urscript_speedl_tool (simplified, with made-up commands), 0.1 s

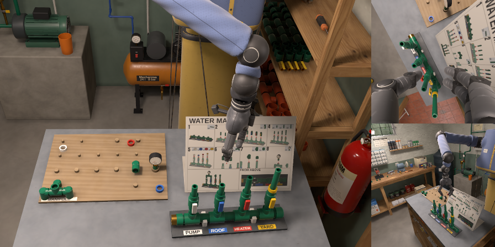R 196 955 923, -3 100 -2, 40 3 92, 50, tips 0 -37 177, 15 35 178, -15 35 178. Base. Camera 2092, 3 68 73, 100 -5 0

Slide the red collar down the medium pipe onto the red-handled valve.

speedl(in_tool([0.233, 0.013, 0.036, -0.01, -0.04, -0.46]), a=5)
rq_move(172)
set_thumb([0.000, 0.000, 0.000])
set_index([0.000, 0.000, 0.000])
set_middle([0.000, 0.000, 0.000])
set_base([0.000, 0.000, 0.00])
